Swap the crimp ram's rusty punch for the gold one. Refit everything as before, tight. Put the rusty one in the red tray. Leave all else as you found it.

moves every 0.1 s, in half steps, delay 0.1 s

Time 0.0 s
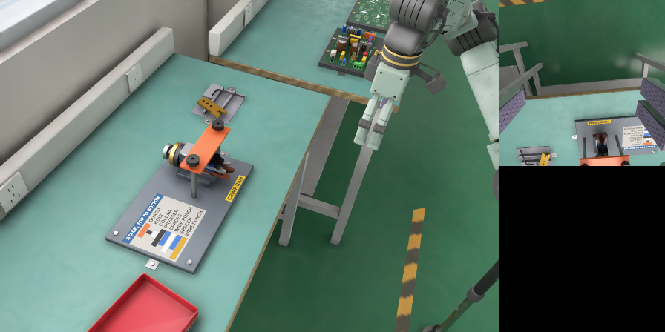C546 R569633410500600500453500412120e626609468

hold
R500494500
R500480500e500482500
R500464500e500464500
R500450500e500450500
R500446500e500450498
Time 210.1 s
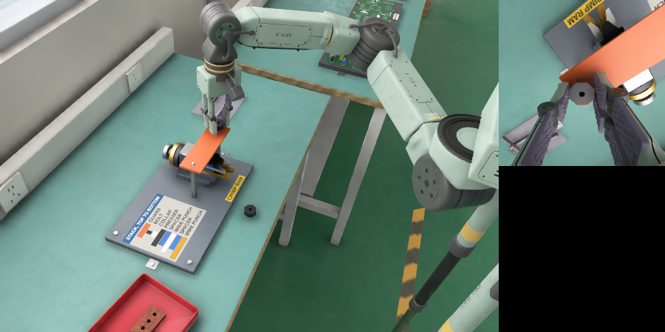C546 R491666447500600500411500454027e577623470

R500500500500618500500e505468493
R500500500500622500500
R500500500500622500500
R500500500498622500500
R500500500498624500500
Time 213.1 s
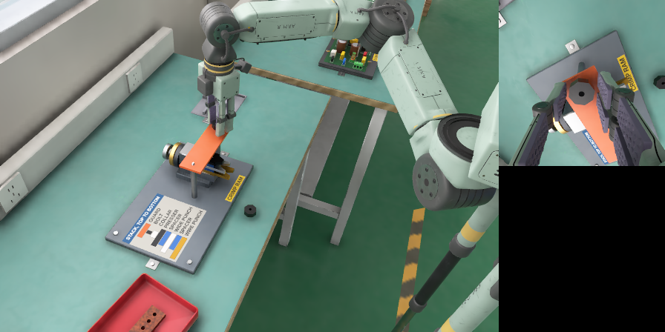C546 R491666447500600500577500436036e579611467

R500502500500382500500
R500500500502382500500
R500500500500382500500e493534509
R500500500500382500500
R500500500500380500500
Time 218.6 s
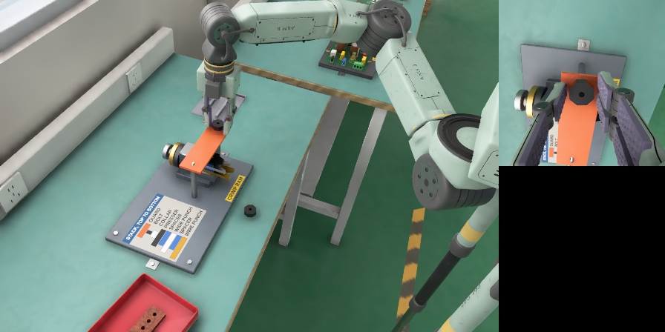C546 R491666448500600500600500494036e579613468

R500502500500378500500
R500500500500380500500
R500498498500380500500
R500500500500380500500
R498500500500380500500
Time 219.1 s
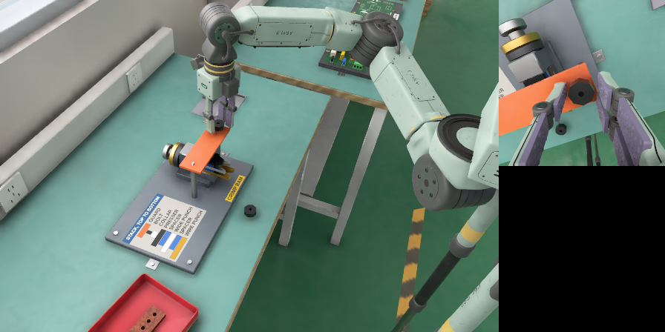C546 R491666447500600500554500584036e577621470

R500502500500382500500e498508502
R500500498500380502500e502496500
R502500500500380500500
R500500500500380500500
R498500500500382500500e500492498
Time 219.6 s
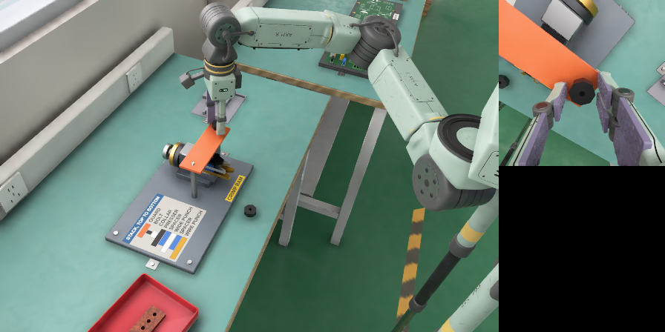C546 R491666447500600500455500589036e577623470

R500500500502380500500
R502498502502380500500
R500502500500382500500e502498500
R500502500500380500500e504494500
R500500500500382500500
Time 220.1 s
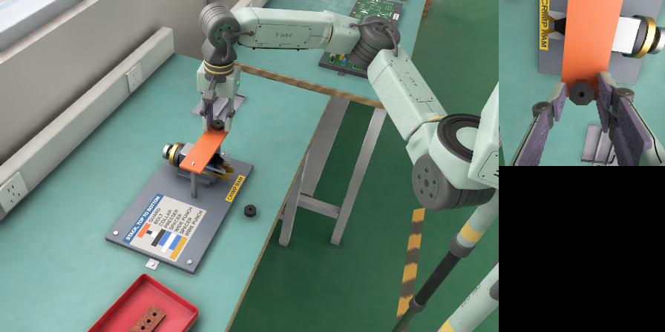C546 R491666448500600500400500504036e577622470

R500498500500388500483
R498500500500422500500e498502500
Re504480496
R502500500500530500500e509462493
R500500500500586500500
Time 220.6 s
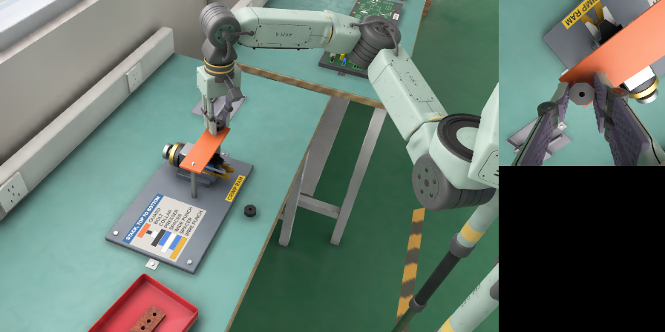C546 R491666447500600500409500458028e578620470

R500500500500618500500
R500500500500624500500e504486496
R500500500500622500500
R500500500500622500500
R500500500500620500500
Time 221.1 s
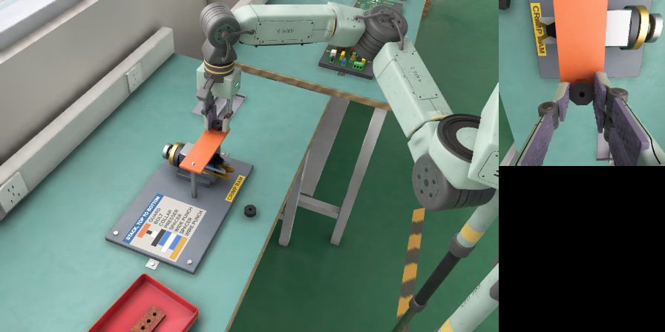C546 R491666447500600500413500549027e579616468

R500500500498622500500e503480494
R500500500498622500500e502498500
R500500500500624500500e500510504
R500500500500624500500
R500500500498624502500e500504502
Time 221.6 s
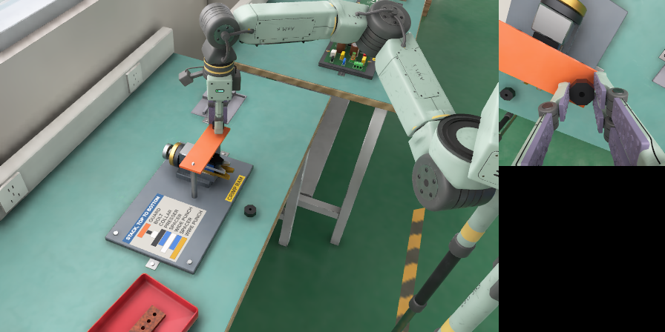C546 R491666447500600500511500599027e579612467

R500500500500624502500e502502502
R500500500500622502500e502498500
R500500500498620500500e502502502
R500500500500622500500
R500500500500620502500e502504502
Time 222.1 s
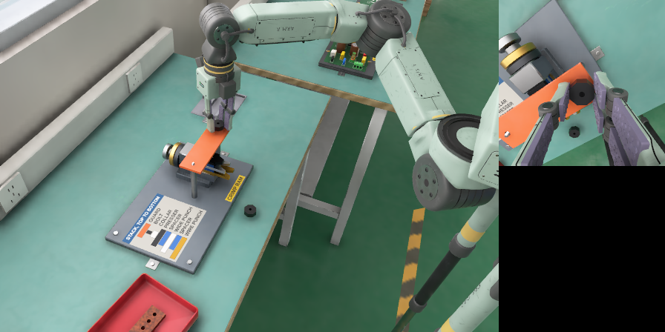C546 R491666447501600500593499537027e579611467

R500500500500624502500e502504502
R500500500500624502500e502508504
R500500500500616502500e500504502
R500500500500580502500
hold
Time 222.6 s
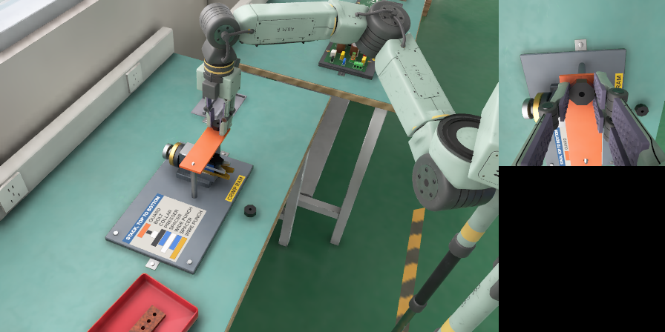C546 R491666447500600500585500448027e579613468

hold
R500500500500506500500
R500500500500506500515
hold
hold
hold
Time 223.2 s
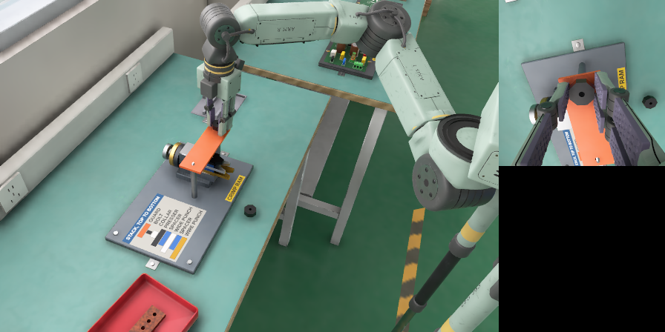C546 R491666447500600500583500444035e579613467

hold
hold
R500498500
R500490500
R500480500
R502464498500496500500
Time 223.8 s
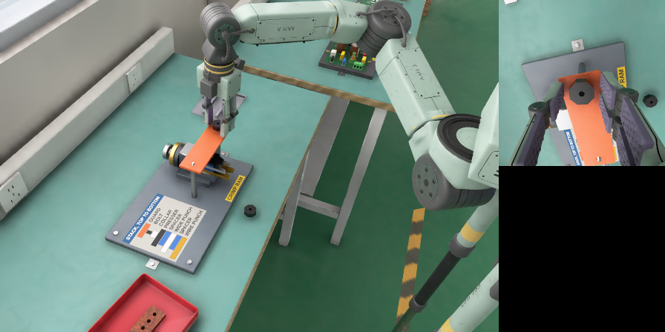C546 R491665447500600500582500443042e579612467

R503454494500488500500
R512460479500464500500
R522480461500438500500
R530502442500410500500e505524511
R535516434500392498500e502536516
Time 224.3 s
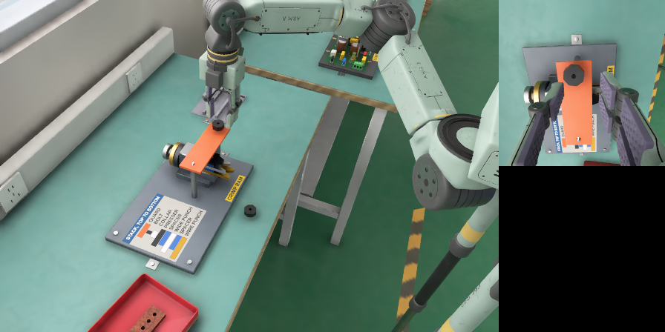C546 R495657442499600500596501471042e581611467

R536526428500382498500e498544516
R537530430500382500500
R537534430500380500500
R537536432500378498500e495526507
R537540432500378498500e492518503
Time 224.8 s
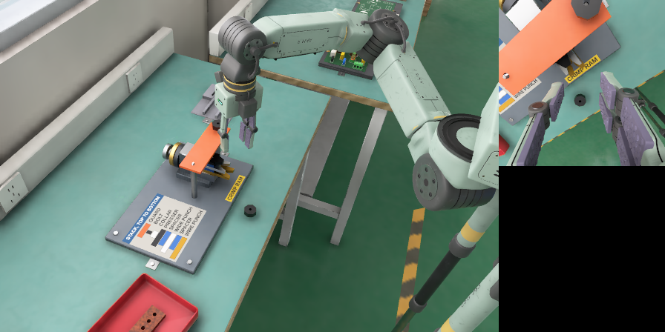C546 R504664424499600501573500568042e580620470

R533542436500382498500e488524503
R528550445500382498500e481548506
R522560457500382498500
R517570470498382500500
R510570481498390500500
